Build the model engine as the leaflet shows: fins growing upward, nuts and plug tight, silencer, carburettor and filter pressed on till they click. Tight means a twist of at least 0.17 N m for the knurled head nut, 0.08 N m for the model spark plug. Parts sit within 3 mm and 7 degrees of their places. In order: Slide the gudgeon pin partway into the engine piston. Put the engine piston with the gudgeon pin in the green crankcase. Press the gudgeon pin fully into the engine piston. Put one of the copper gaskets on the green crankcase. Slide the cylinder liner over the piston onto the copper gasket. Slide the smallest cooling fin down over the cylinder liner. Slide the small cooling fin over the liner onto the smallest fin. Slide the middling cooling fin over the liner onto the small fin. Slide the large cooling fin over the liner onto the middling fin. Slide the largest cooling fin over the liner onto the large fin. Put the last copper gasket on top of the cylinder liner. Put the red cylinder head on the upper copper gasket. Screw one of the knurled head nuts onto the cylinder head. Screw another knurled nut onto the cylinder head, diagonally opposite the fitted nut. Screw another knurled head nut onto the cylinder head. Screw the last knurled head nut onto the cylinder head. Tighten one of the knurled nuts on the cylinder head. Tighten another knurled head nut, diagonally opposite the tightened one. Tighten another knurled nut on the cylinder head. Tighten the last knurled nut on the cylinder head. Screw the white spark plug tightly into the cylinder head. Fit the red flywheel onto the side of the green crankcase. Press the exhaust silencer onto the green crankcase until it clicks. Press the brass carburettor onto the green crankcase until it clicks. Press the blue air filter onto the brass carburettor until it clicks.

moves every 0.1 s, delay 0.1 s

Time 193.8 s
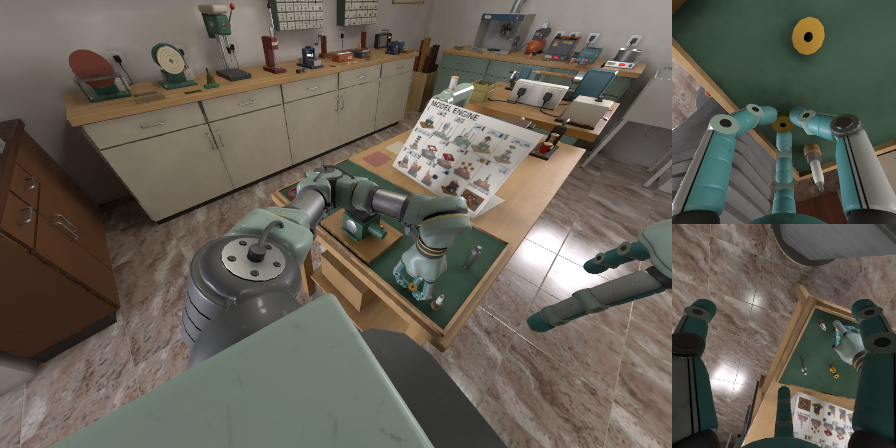C545 R575562274500600500448500586142t500418647i571541647m429541647e609519215 L547628322500600500577500564018t500515646i515492646m483491646e490580361 E559545

hold
Li487506494
hold
hold
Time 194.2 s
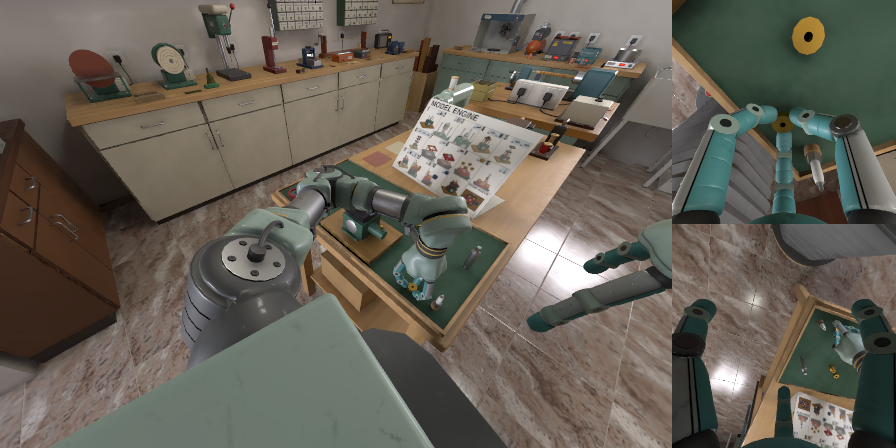C545 R575562274500600500448500586142t500418647i571541647m429541647e609519215 L547628322500600500577500564018t500515646i515492646m483491646e490580361 E559545

L498492501500496500500
L496486504500491500500
L491477511500481500500
L486473517500471500500e483483508
